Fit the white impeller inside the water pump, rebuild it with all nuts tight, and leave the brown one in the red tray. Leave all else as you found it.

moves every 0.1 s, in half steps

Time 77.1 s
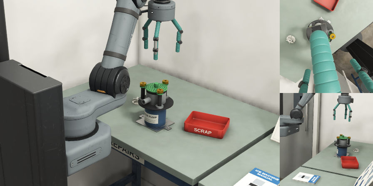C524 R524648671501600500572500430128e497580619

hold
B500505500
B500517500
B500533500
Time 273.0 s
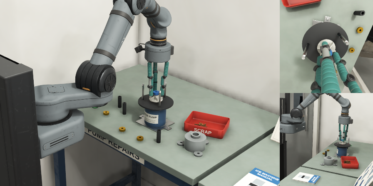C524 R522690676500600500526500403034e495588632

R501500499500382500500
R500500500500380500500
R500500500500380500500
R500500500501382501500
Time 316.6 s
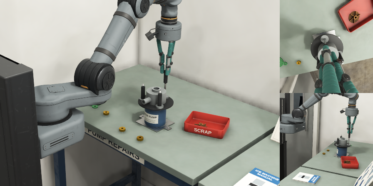C524 R532672685500600500597500475015e499592637

R500512500
R500508500
hold
hold
hold
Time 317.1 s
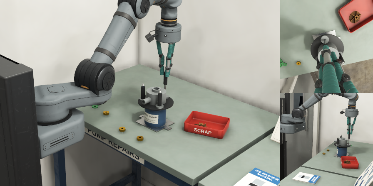C524 R532673685500600500597500475015e499593637

R500520500
R500540500
R500550500
R500548500
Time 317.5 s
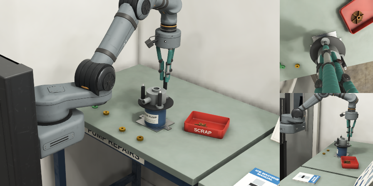C524 R532680685500600500597500475015e500595638

R500538500
R500526497
R499512499
R500504500
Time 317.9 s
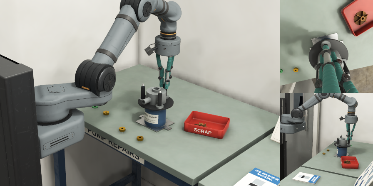C524 R532686685500600500597500475015e500596638

hold
hold
R500500500500500500513
hold
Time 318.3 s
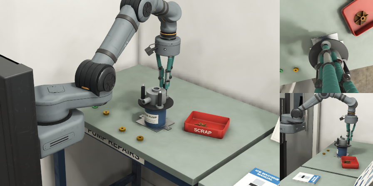C524 R532686685500600500597500475016e501596638

hold
hold
R500494500
R500464500
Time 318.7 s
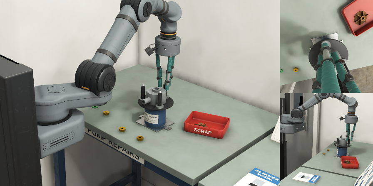C524 R532686685500600500597500475028e501596638

R496438502500502500500
R478446509500508500500
R457470520499514499503
R426496536499516499500
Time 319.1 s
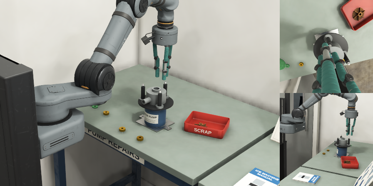C524 R527676687500600500595500470028e496592638

R403514549500516500500
R390528554499518501500
R390534554499518501500e452512537
R392540553500516500500
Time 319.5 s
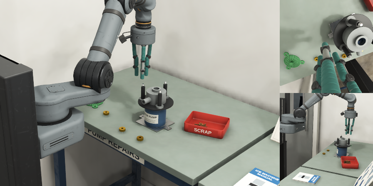C524 R505681699500600500591500458031e485592645

R393542551500516500500
R395544550500516500500
R395548553500518500500
R397554550501518501500
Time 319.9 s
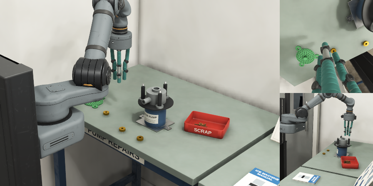C524 R481691710500600499584499446031e473597656

R400556549503516500500
R403562547503516500500
R408566543500518500500
R431566534500518500500
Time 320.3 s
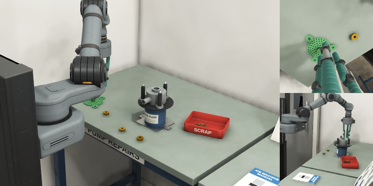C524 R460704720500600499577499436031e461606668

R460556523503516500500
R483532509
hold
R503500500501500501500
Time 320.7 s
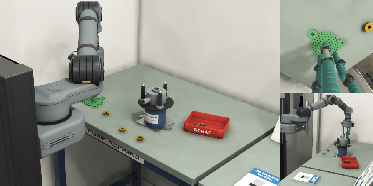C524 R454712723501600500572500430031e457611671

hold
R501504501
R500520500e503520503
R499540501500502500500
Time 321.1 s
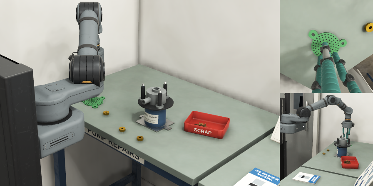C524 R454714723500600500572500430031e458613671

R499542501
R499534501
R500518500
hold
